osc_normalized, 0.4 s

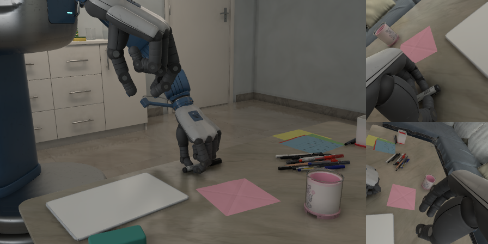R 607 -496 784, -5 17 -98, 96 29 0, 26, tips 21 43 177, 34 90 178, 9 90 178, -14 57 94, -30 55 85. L 655 -194 478, -1 0 -100, -73 68 1, 0, tips 24 -50 154, 26 -81 156, 9 -61 98, -14 -57 87, -30 -57 78. Camera 825 -1174 898, -19 95 -26, 98 19 -2

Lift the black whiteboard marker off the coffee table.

[-0.003, 0.000, 0.001, 0.000, 0.000, 0.000, 0.61, 0.000, 0.000, 0.000, 0.000, 0.000, 0.000, 0.000, 0.000, 0.000, 0.000, 0.000, 0.000, 0.000, 0.000, 0.000, 0.000, 0.000, 0.000, 0.000, 0.000, 0.000, 1.00, 0.000, 0.000, 0.000, 0.000, 0.000, 0.000, 0.001, -0.001, -0.028, -0.004, -0.008, -0.027, -0.006, -0.009, -0.025]
